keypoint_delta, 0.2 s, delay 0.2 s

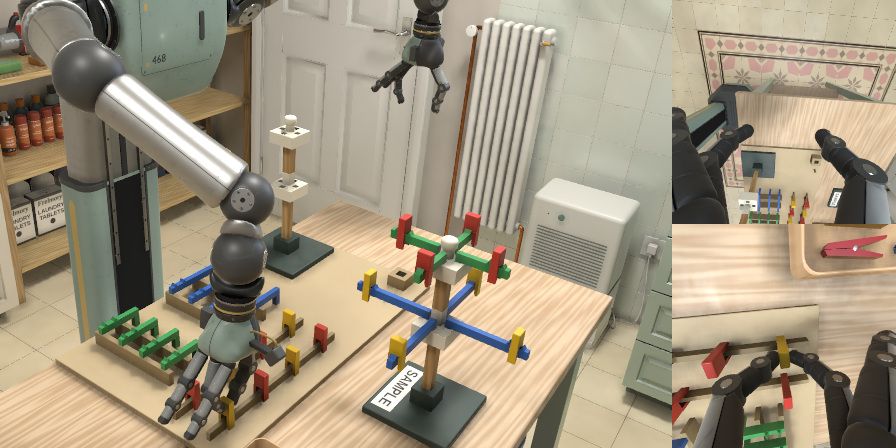R -118 732 830, -7 99 -10, -57 -12 -82, 7, tips 0 -13 145, 23 99 133, 0 12 147, -23 102 130. L 217 500 1592, -1 100 0, 82 1 -57, 71, tips 0 46 145, 23 -103 129, 0 -43 147, -23 -102 129. Base. Camera 795, 3 46 89, 100 -6 0

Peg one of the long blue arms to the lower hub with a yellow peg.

R501486500495500494503502506t500541468i500492506m500445444r500490508 L500500500504500497496500502t500500499i500500500m500500500r500500500 B500500500
